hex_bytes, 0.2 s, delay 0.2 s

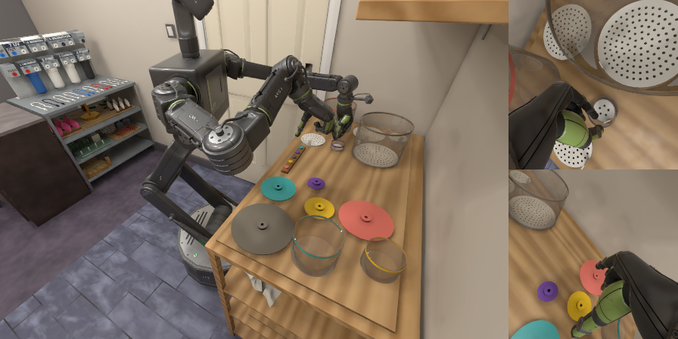R 189 381 651, 0 100 1, 98 0 -20, 72, tips 15 -12 123, 15 106 124, 6 44 75, -10 40 67, -22 38 61. L 372 551 934, -40 86 -33, -66 -51 -54, 3, tips 15 -34 124, 16 -60 126, 7 -43 74, -10 -40 66, -22 -39 59. Base. Camera 635, -2 62 78, 100 3 0

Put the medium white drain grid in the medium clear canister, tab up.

95A8058B78048017058E880187C80480076B8048008008008008008008008008008048EF668800800800F7F800800800800800800800800800800800800800800800800800800
